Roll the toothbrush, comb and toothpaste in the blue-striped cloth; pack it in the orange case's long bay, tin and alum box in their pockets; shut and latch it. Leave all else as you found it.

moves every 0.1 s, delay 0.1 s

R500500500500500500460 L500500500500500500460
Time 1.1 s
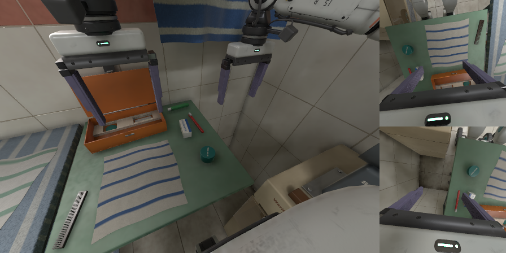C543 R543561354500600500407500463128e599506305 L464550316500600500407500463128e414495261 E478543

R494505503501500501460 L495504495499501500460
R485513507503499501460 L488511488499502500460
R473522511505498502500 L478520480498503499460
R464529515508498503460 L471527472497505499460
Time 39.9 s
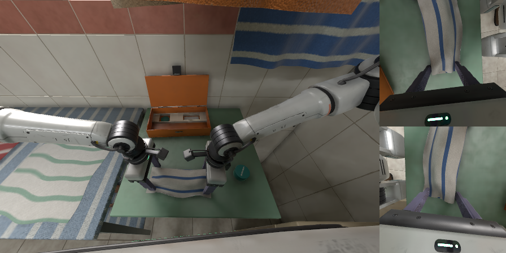C549 R516629294492600499505501600075e588529303 L466629297508600499495499400068e392534284 E496549

R501503502501500500490 L499503501502500499490
R501503500501500500490 L499503501502500499490
R501503500501500500490 L499503501501500500490
R500503500500500500490 L499503501500500500490
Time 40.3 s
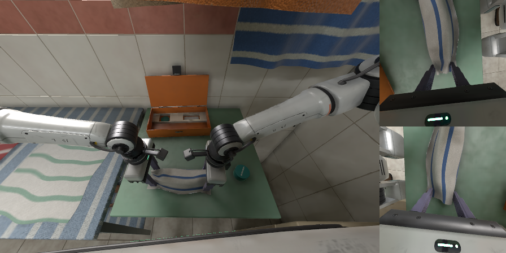C549 R516629295491600500505500600065e589529303 L466629297509600500495500400046e391534283 E496549

R500503502500500500490 L500503502501500500490
R500503502501500500490 L500503502501500500490
R501502501501500500490 L500503501500500500490
R501503501501500500490 L499503501500500500490
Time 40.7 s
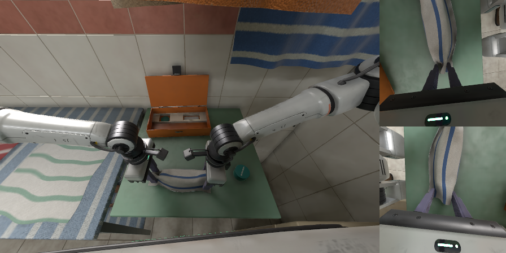C549 R515629295491600499505501600046e589529303 L466629297509600500495500400026e391534283 E496549

R501503501501500500490 L499503501501500500490
R501503501501500500490 L499503500501500500492
R501503501501500500490 L499503500500500500494
R501503502501500500490
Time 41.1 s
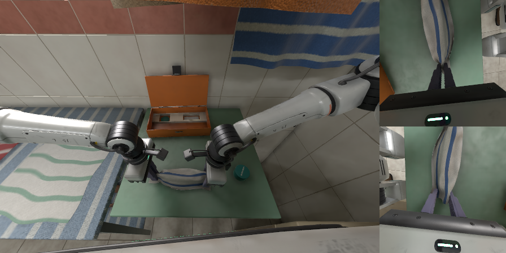C549 R515629294491600500505501600035e589529303 L466629297509600500495500400009e391534283 E496549

R501503502500500500490
R501503502500500500490
R501503502501500500490 L499503501
R501503502501500499490 L499503502500500500490
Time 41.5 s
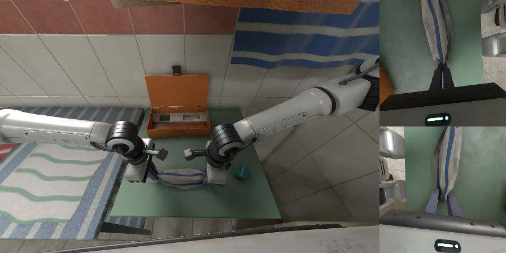C549 R515629295491600499505501600026e589529303 L466629297509600500495500400005e391535283 E496549

R501503502500500499490
hold
hold
R501503501501500500492
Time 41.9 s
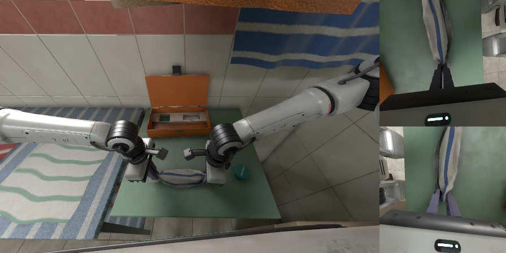C549 R515629295491600500505501600016e589529303 L466629298509600500494500400004e391535283 E496549

R501503501501500500492
hold
hold
R502492503 L499493503501500500500
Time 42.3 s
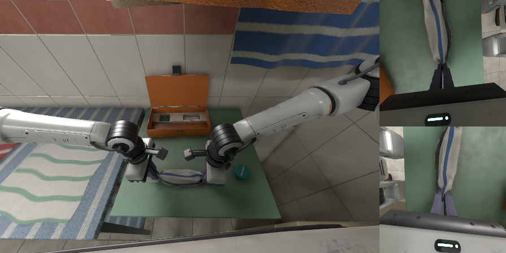C549 R515629295491600500505500600007e589529303 L466629298509600500494500400004e391535283 E496549

R502482506501500499500 L499483505e498487498
R500476507502499500495 L500476506502499500500
R499474509503499500500 L500475507502499500500
R500476514503499500500 L500477511503499500500
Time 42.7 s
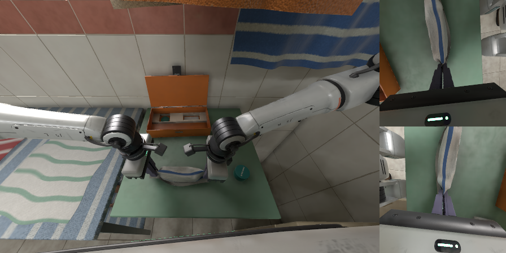C549 R516622297491600502505499600004e590525302 L466623299509600502495502400004e390531282 E496549

R499479522504499500500 L499480518504499500500
R497483534505498500500 L497483529505498501500
R496486544506497500500e496491499 L496484540506497501500
R496488548507497500500 L496485544508497500500e505492502
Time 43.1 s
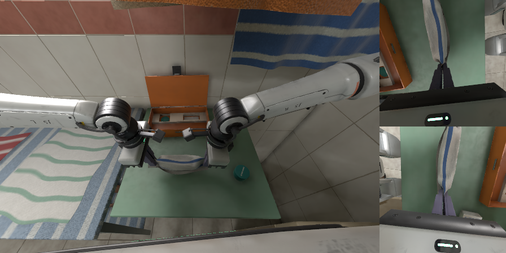C549 R515613307491599508502492600004e592520300 L465613308509599508497508400004e390526282 E496549

R496488548508497500500 L495486546509497500500e504493502
R495487548508497500500 L495486546508497500500e505494503
R495488548508497500500 L496488546508497500500
R496491547508498500500 L496491544508498500500
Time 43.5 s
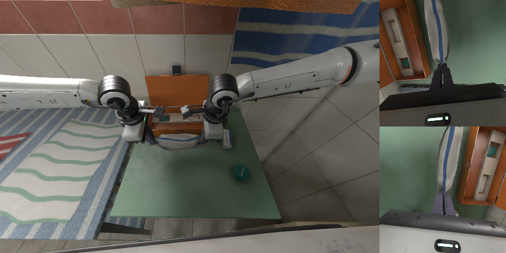C549 R513608325491598516498483599004e589517301 L463607325508598518501518402004e392523283 E496549

R497494545507499500500 L497494542507499500500
R498497539505500500500 L498497536505499500500
R499499530504500501500 L498498527503499500500
R499499516 L499499514502500500500
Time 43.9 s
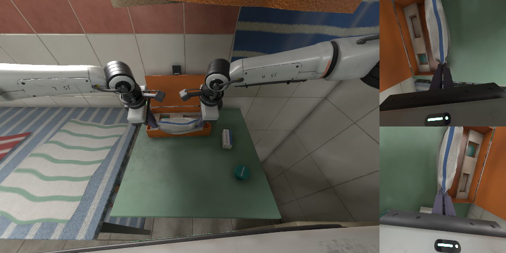C549 R512604348491596526496474596004e585518302 L462603346507596528504528404004e396523286 E496549

R500499505 L500500504
hold
L500500500
hold
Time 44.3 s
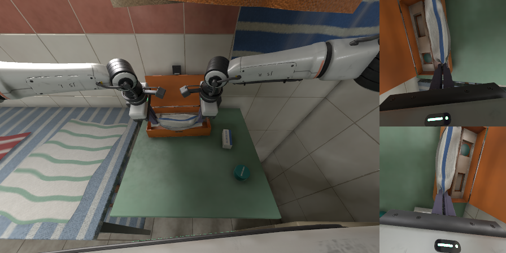C549 R512603352490595528496471596004e585519303 L462603349507595529504529404004e397524287 E496549

R500501504 L499501504
R499504514 L499503515
R498508524 L499507524
R498512527 L499512527
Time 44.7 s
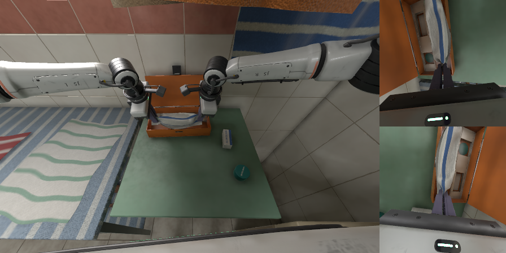C549 R512605356490596528496472596004e583520304 L462604354507595529504529404004e399525288 E496549

R499517523 L499517523
R500523515500500500500e488512505 L499523515500500500500
R500526507 L499526508
R500525501499500500500 L499525501499500500500
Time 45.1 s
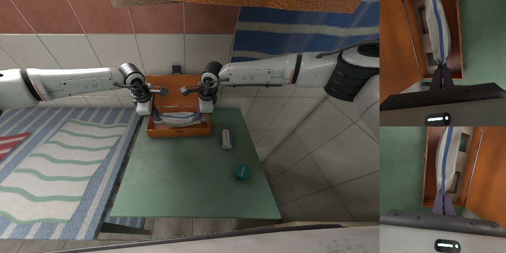C549 R511613365490596527496473596004e578526306 L461613362507596528504528404004e404530291 E496549

R500522497 L500522497
R500520495499500500500 L500520495499500500500e502506501
R500518494 L500518494498500500500
R501515495498500500500 L500516495
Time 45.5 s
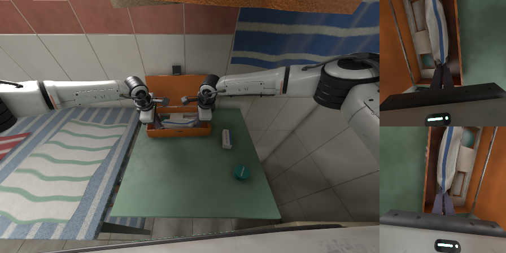C549 R511623363490596525496474597004e576532307 L461623361507596526504526404004e406535292 E496549

R501512496 L500512496499500500500
R501507498 L500506498
R501504499
hold
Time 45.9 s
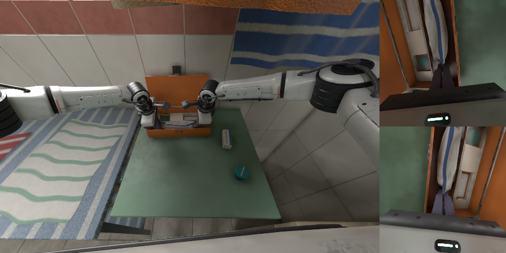C549 R511627362490597524496475597004e576534307 L462627360508596525504525403004e406537293 E496549

hold
R501502500499500499521 L500501500500500500520
hold
R501501500 L499500500
L499499500
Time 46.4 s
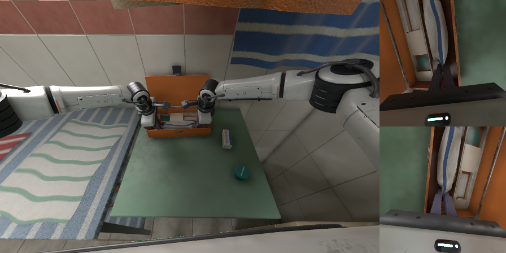C549 R511627362490597524496476597019e576534307 L462627360508596525504525403017e406537293 E496549

R501502499
R500499499 L500498500
R500489500 L500486500
R500476500 L500472500
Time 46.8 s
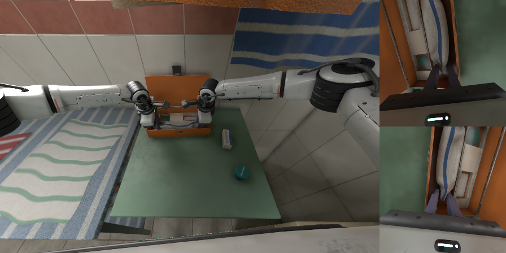C549 R511626362490597523496476597025e576534307 L461625360507597525504525403024e406537292 E496549

R501466497 L497463498
R500466491 L490461496502500499500
R501475477 L475466490505500499500
R504487463499499501500 L461472483508501498500
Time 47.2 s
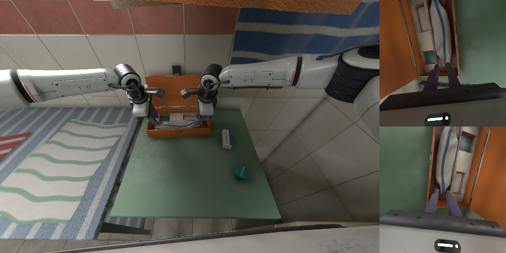C549 R511612359490597524496476597025e578527306 L458610358508596528504527404024e401530290 E496549

R512496456497497505500 L454475479509501497500
R521501454494495509500e549500480 L451476478509501497500e452494449
R529503454492492513500e558507471 L451478479510501498500
R533503455490491516500 L454479479509501498500
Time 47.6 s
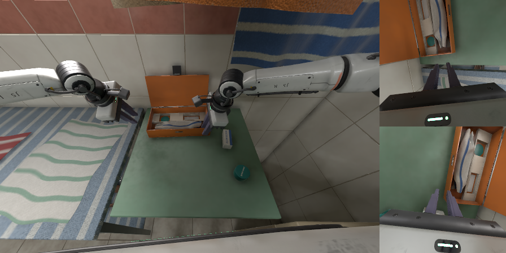C549 R518610340480596517492481598025e594523300 L437598349513590541504541409024e380525271 E496549

R534503456489490517500 L462483483507501499500
R534503456489490517500 L473487489505501499500
R535502456490490517500 L486494494
R535502457490490516500
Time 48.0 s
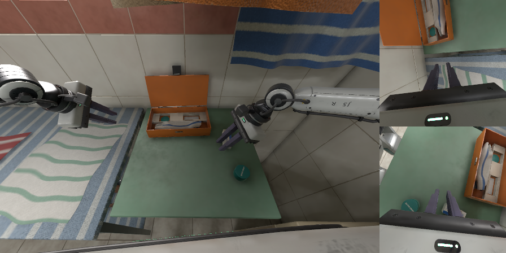C549 R533611320455589499481492598025e620531280 L422591343515585550504550414024e367528250 E496549

R535501458490491516500
R533501460490491515500
R524504471493493511500
R514507483496496506500
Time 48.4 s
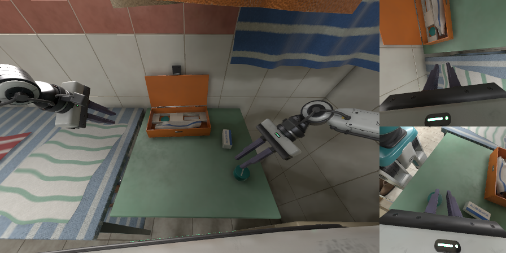C549 R547612302437575481470499595025e632537259 L422591343515585550504550413024e367528249 E496549

R506506492497498503500
hold
hold
hold
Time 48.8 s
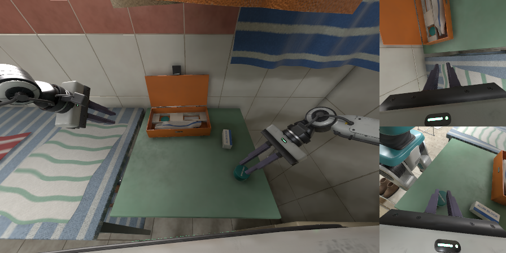C549 R550614299434571477467500594025e633538256 L422591343515585550504550413024e367528249 E496549

R501502500500500499540
R501503500500500499540
R500504500500500500540
R500504500501500500540
R501504500501500500526
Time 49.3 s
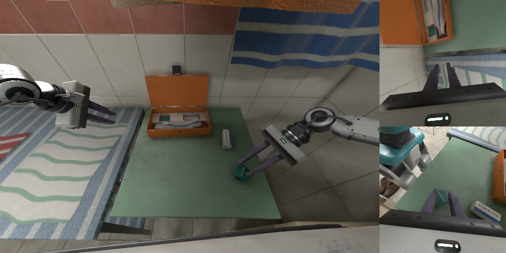C549 R550615299435572477467501594048e633539257 L422591343515585550504550413024e367528249 E496549

R501504500
R500504500
R500504500
R500507500
